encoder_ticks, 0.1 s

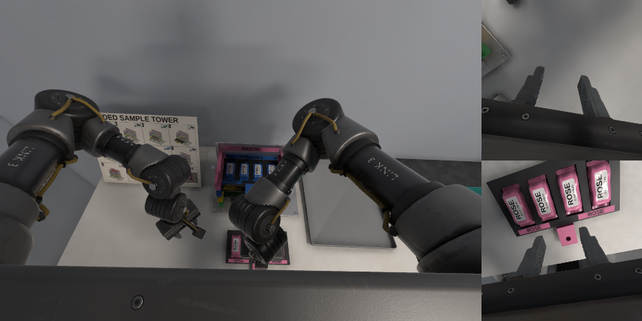R joints 74 -10 -127 125 -70 -32 48, 224 -52 99, 0 0 -100, -5 -100 0, 50. L joints 76 21 -121 130 -70 -33 61, 299 180 113, 0 0 -100, -69 73 0, 51. Torso joints 938. Base. Head 1 56. Camera 121 2 772, 56 1 -83, 2 -100 0
2892,1930,607,3472,1247,1687,2590,50,2916,2284,672,3530,1253,1678,2737,51,938,0,0,2048,2059,2684

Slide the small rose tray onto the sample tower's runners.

2819,1920,557,3428,1256,1622,2553,50,2916,2283,673,3529,1252,1679,2737,51,938,0,0,2048,2059,2684
